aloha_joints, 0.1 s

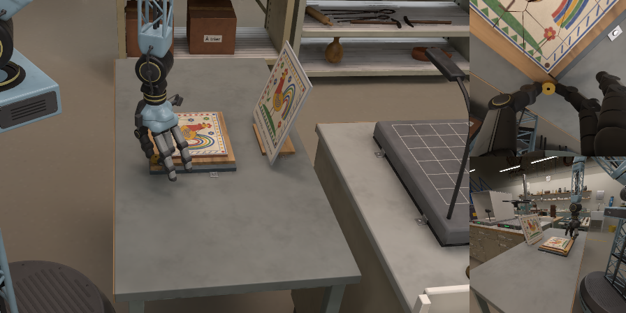R joints 25 40 1 141 27 -1 31, 414 -157 56, 0 0 -100, 12 -99 0, 21, tips 0 -22 175, 30 98 174, 0 22 177, -30 100 175. Torso joints 600. Base. Camera -353 -1253 1013, 57 58 -58, 75 -66 7
[0.429, 0.698, 0.013, 2.465, 0.480, -0.023, 0.547, 0.13, 0.000, -0.022, 0.175, 0.030, 0.098, 0.174, 0.000, 0.022, 0.177, -0.030, 0.100, 0.175, 0.600, 0.000, 0.000, 0.000]

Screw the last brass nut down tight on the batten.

[0.429, 0.696, 0.012, 2.464, 0.495, -0.019, 0.561, 0.03, 0.000, 0.004, 0.163, 0.030, 0.095, 0.176, 0.000, -0.018, 0.157, -0.030, 0.098, 0.175, 0.600, 0.000, 0.000, 0.000]
